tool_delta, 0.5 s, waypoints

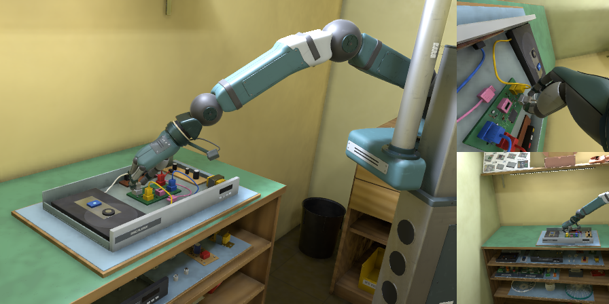R -167 440 961, -38 87 31, -66 -2 -75, 7, tips 14 32 124, 18 63 125, 7 45 63. Base. Camera 490, 3 33 94, 99 -10 0

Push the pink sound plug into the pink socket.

R498500493501501500503t501497500i498501500m500499509
